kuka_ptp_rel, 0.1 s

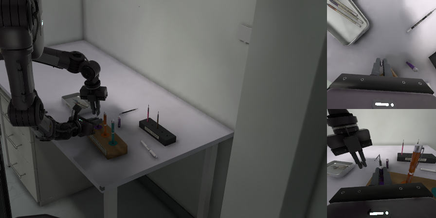R joints 1 2 -80 53 39 19 -156, 324 163 75, 72 66 -21, 68 -74 0, 9. L joints -24 13 3 100 -28 -68 99, 326 275 56, 10 4 -99, 93 -36 7, 9. Torso joints 899. Base. Camera 204 -1387 998, 22 85 -48, 97 -22 6

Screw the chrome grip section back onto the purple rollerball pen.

R: GRIP(0.0)
L: PTP_REL {A1 -1.86, A2 -0.03, A3 -2.19, A4 4.10, A5 6.49, A6 -1.93, A7 3.98}
L: GRIP(0.0)
